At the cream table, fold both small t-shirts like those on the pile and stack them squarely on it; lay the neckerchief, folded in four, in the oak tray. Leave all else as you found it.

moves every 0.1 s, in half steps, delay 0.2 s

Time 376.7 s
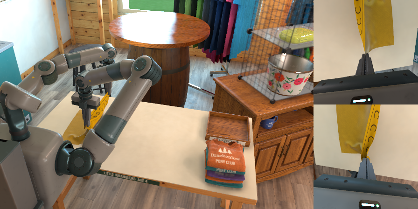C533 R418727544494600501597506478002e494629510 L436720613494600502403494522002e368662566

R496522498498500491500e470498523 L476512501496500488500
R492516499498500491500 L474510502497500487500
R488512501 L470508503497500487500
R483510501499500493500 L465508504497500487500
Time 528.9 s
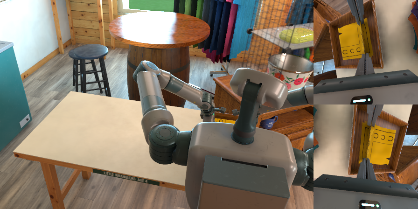C533 R624752564497593536521465591002e686643500 L590752572535590526479535409002e493649541

hold
R499498498500500500500
R499498498
hold
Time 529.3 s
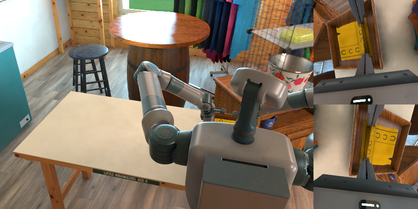C533 R624754564497593536521465591002e688648499 L590753572535590526479534409002e494650541

hold
R500494497 L498498497
R499490496500500500510 L498496497500498500510
R499488496 L498494494
R499490496500500500505 L498494494500500500515
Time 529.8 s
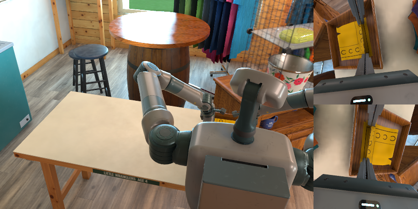C533 R624754564496593536521466592002e688648500 L590753572535590526479534409002e494650541

hold
R499496496500500500504 L500494497500500500504
R498496497 L500494497
R499494496 L500494497
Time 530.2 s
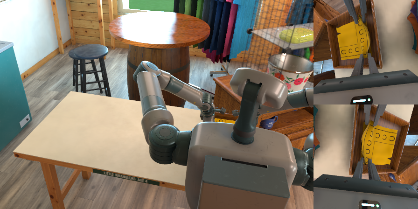C533 R624752564497593536521466592017e688647499 L590753571535590526479534408017e493649541

R499492496 L499494496
R498492494 L498492494
R498490494498500501500 L499488493498500501500
R498486491498500501503 L498484491497500500503
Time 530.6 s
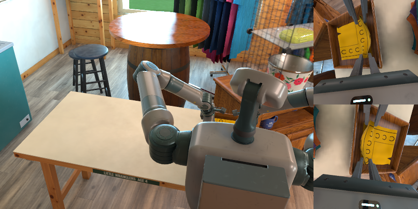C533 R624752563497593536521466592021e688646499 L590752571535590526479534408021e493649541

R499480493497500500500 L498482491496500501500e506482498
R499478493497500500500 L498478491
R499474493496500501500 L499474493496500501500
R501470492494500502500 L497470492496500501500
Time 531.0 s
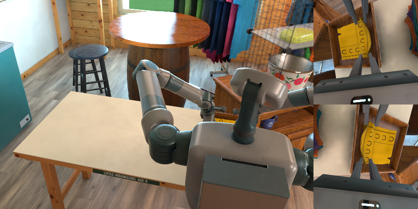C533 R623750562496594535521467592024e689645498 L589750570535591524479533408024e493647540

R502466493494500502500 L495466496494500502500
R504462495493500501503e499476496 L494462495494500502503
R505456496491500502500e502474493 L493456498491500502500
R505448496491500502500e499470493 L494448499491500502500
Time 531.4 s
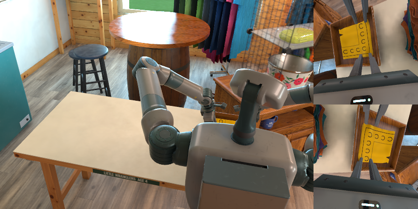C533 R624745561495595532521470593024e689642497 L589745569534591522479530407024e493643540

R508442497491500502500 L492442503490500503500
R510434500491500502500 L492434503490500503500
R512426503490500503500 L491424507490500503500
R512420503490500503503 L491420507490500503503
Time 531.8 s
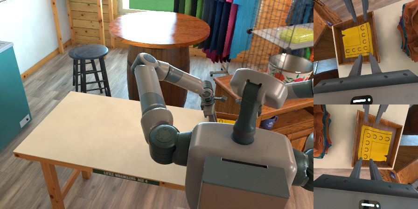C533 R625737561494596527522475594027e690636495 L588737570533593517479525406027e491638538

R511428504491500502500 L492426509491500502500
R507440502493500501500 L494442505
R506464501 L497466502496500501500e503488498
R502482499
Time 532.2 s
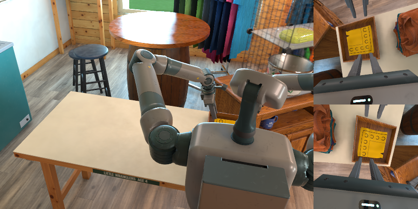C533 R627724562493597521522481596030e691631493 L586724571531594511479519404030e489633537

L499494498
hold
L499498498
hold
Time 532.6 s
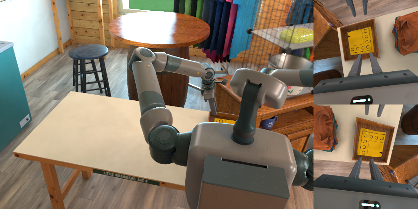C533 R627719562493598519522483596030e691629492 L586720572531595510478517404030e489631536

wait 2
R504482495500500500504 L496480495501500502504
R507460489498500501512 L492460493500500503513
R511432481e511468479 L485432487501500504500
R515416473497498502509e514460472 L480414480499500506508
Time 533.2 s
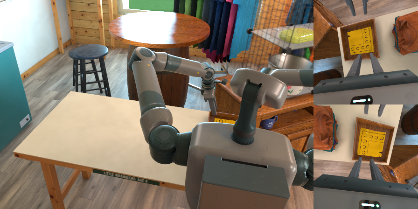C533 R628718562493598519522483596042e691629492 L586718572531595510478517404043e489631536

R514408466 L473406475501500507500
R515410461497500502508 L470408470499500508508
R514416456 L464416467499500508500
R514422453496500501506 L463422465498498507506
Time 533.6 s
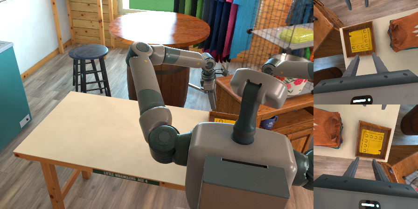C533 R630704558492598518522484596059e694622487 L582704569528596510478516404059e486623532

R512430447496500501500 L458430459496498508500e478458472
R512436443494500502506 L457434455496498508506
R510440434494500502500 L451438447496500508500
R509442427494500502506e524474456 L448442439496500508506
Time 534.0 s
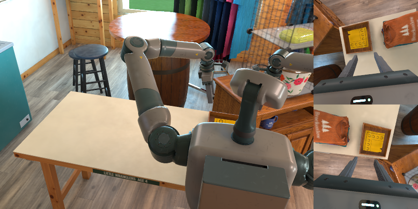C533 R633691550491598516522486597071e698616479 L575691563523597509478514403071e481615527

R508448418494500502500e526474452 L441448434496500508500
R505452415495500504503e526478449 L440454430496500508503
R504464424e524486456 L447464438496500508500
R503474439 L458474449
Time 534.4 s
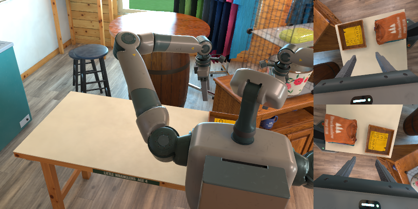C533 R634681537489598514522489597080e703611471 L566681552519598507478511403080e474608521

R502486463497500500500 L474486470
hold
R499498496 L496498495498500501500
hold
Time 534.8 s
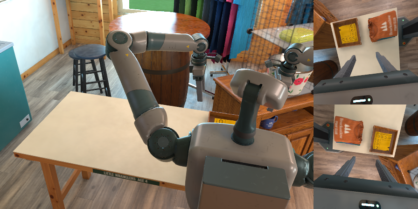C533 R635677527488599512522490597080e707609463 L559677544516598506478510403080e467606516

L500498497
L500498497
hold
hold
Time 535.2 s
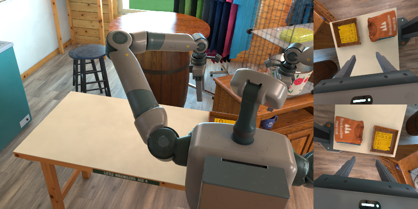C533 R635677527488599512522491597080e707609464 L559677544516599505477509403080e467606515

hold
hold
hold
hold
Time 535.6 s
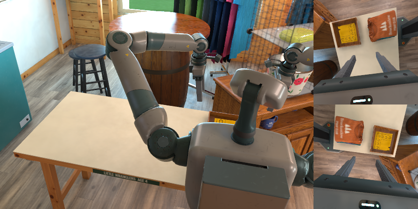C533 R635677527489599512522491597080e707609464 L559677544516599505477509403080e467606515

hold
hold
hold
hold
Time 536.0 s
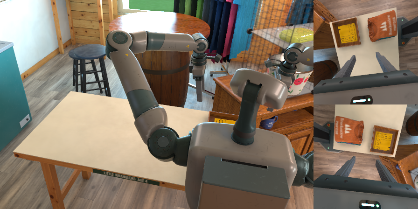C533 R635677527489599512522491597080e707609464 L559677544516599505477509403080e467606516

done
